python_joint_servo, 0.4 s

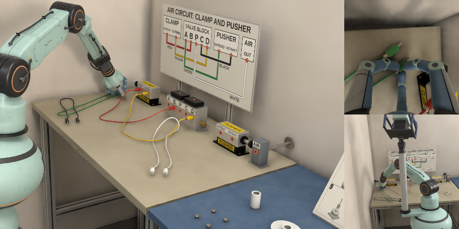R joints -38 58 67 132 -18 -64, 612 455 8, 55 23 -80, 70 -65 30, 13, tips 0 -14 133, 12 7 133, -12 8 133. Torso joints 278. Base. Camera -370 -1398 671, 53 78 -34, 83 -55 4
arm.servo_j([-0.668, 1.020, 1.172, 2.305, -0.310, -1.109])
arm.gripper.move(0.013)
arm.move_thumb(0.000, -0.014, 0.133)
arm.move_index(0.012, 0.007, 0.133)
arm.move_middle(-0.012, 0.008, 0.133)
torso.move(0.278)
base.move(0.000, 0.000, 0.000)

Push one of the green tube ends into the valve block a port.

arm.servo_j([-0.666, 1.031, 1.167, 2.291, -0.308, -1.098])
arm.gripper.move(0.000)
arm.move_thumb(0.000, -0.011, 0.131)
arm.move_index(0.007, 0.005, 0.130)
arm.move_middle(-0.008, 0.004, 0.130)
base.move(0.000, 0.000, -0.001)
